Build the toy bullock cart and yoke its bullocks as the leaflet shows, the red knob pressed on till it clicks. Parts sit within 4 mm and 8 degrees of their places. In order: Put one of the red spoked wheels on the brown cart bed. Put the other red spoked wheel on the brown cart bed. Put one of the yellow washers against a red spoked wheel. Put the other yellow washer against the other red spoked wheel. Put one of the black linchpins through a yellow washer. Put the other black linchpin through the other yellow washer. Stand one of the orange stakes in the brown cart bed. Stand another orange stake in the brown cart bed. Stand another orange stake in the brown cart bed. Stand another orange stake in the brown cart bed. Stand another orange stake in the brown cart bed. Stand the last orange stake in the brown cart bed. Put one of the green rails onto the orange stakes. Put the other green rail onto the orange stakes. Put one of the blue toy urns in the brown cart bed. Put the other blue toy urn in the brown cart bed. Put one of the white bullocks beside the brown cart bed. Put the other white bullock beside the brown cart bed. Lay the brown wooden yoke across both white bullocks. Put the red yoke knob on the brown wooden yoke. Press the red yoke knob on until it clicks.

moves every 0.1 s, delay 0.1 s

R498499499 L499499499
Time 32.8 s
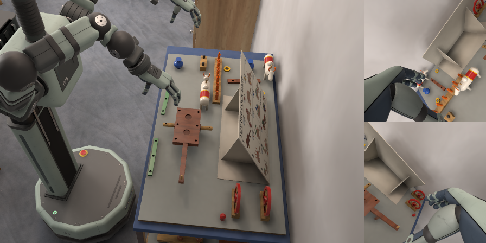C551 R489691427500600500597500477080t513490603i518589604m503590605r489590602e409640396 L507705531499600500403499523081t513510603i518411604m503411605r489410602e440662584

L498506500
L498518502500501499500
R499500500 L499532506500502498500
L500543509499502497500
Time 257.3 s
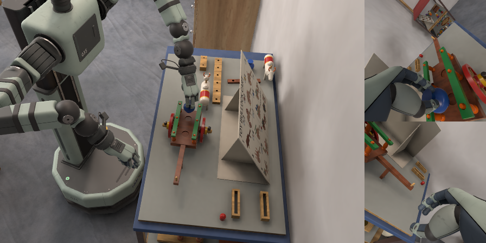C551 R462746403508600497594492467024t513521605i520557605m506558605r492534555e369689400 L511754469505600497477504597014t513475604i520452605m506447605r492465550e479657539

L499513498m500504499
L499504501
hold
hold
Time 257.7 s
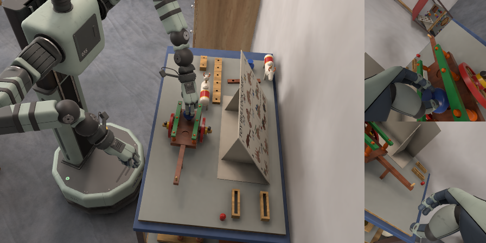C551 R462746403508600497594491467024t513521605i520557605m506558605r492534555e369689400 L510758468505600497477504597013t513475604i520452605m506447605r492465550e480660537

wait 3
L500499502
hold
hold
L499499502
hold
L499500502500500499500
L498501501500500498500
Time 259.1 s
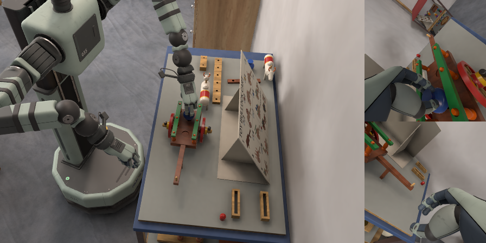C551 R462746403508600497594491467024t513521605i520557605m506558605r492534555e369689400 L510759468509600497478505597013t513475604i520452605m506447605r492465550e479660536

L499503501
L500504501
L500503502
hold
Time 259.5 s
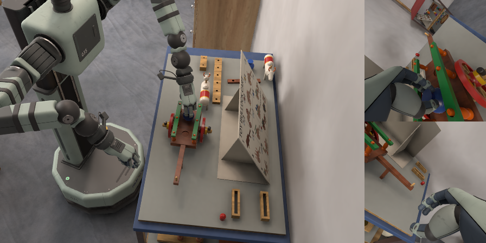C551 R462746403508600497594491467024t513521605i520557605m506558605r492534555e369689400 L510761468510599498478505597013t513475604i520452605m506447605r492465550e479661535

hold
Lt500497500i500501500m500502500
Lt500499500i500500501m500501500
Lt500501500i500499500m500499500
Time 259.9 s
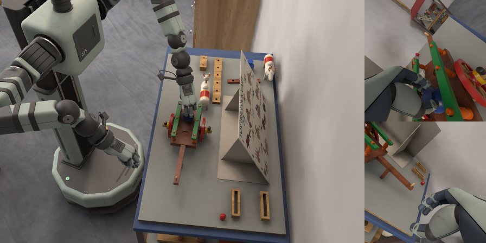C551 R462746403508600497594491467024t513521605i520557605m506558605r492534555e369689400 L510761468510599497478505597014t512476604i520452606m506447606r492465550e479661535

hold
Lt500501499i500498499m500498499
Lt500501500m500498500
Lt500505500i500494500m500495500
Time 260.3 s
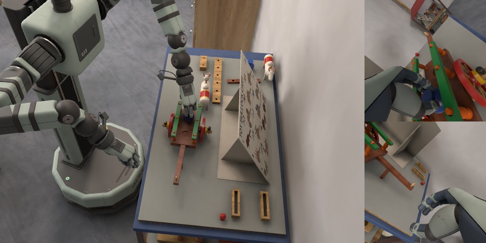C551 R462746403508600497594491467024t513521605i520557605m506558605r492534555e369689400 L510761468510599498478505597017t512477604i520450605m506446605r492465550e479661535

Lt500509500i500488500m500492500r500501503
Lt500510500i500487500m500491500r500501504
Lt500506500r500501504
Lt500502500r500500503
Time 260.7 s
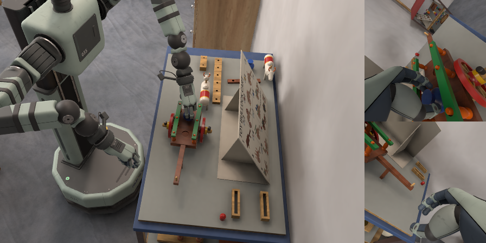C551 R462746403508600497594491467024t513521605i520557605m506558605r492534555e369689400 L510761468510599498478505597036t512486604i520438605m506437605r492466553e479661535

hold
hold
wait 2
L500490504
L500481509499499500500
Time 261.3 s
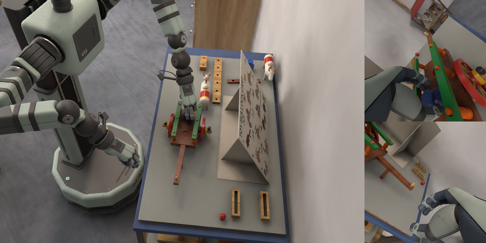C551 R462746403508600497594491467024t513521605i520557605m506558605r492534555e369689400 L510761468510599498478504597039t512487604i520436605m506435605r492466555e479660535

L503481524499495501500
L506487540500492501500
L509491551501491501500
L510491555501490501500
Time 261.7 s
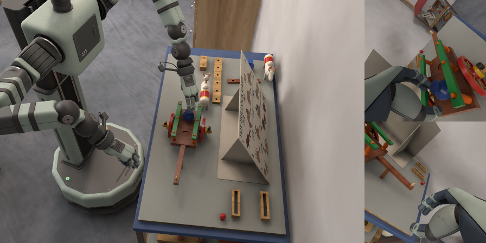C551 R462746403508600497594491467024t513521605i520557605m506558605r492534555e369689400 L512754479509600498470505595039t512487604i520436605m506435605r492466555e478652545

L510491556500490501500
L509492555500490501500
L509493556500490501500
L509494556501489501500
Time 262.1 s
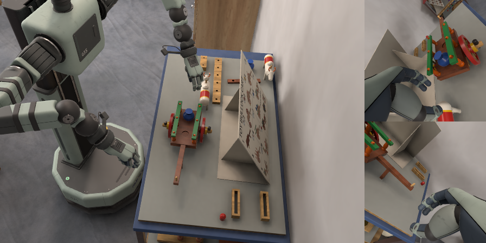C551 R462746403508600497594491467024t513521605i520557605m506558605r492534555e369690400 L517751502508600500457504590039t512487604i520436605m506435605r492466555e477647560

L510495556501489501500e497494538
L510497556500489501500e496497538
L510498557500490501500e495499537
L510499557500490501500
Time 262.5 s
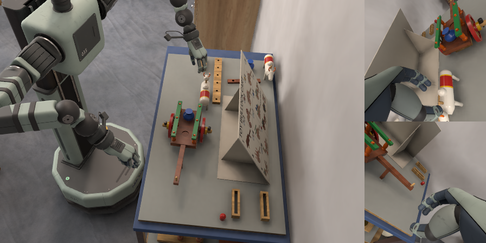C551 R462746403508600497594492467024t513521605i520557605m506558605r492534555e369690400 L521749525507600501443503582039t512487604i520436605m506435605r492466555e475645576

L510499556500489501500
L509500556500489501500
L509500556500490501500
L510499556500490501500
